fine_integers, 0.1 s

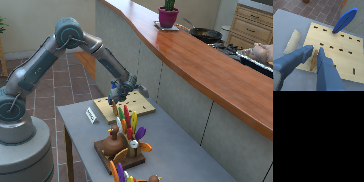R 501 -251 103, 31 48 -82, 84 -55 0, 18. Base. Camera -542 -868 912, 78 36 -52, 47 -88 9
50090,-25095,10266,-24176,-13016,-7629,1773,0,0,0

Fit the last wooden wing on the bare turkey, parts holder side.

49986,-25071,9122,-24169,-13005,-7620,0,0,1,1
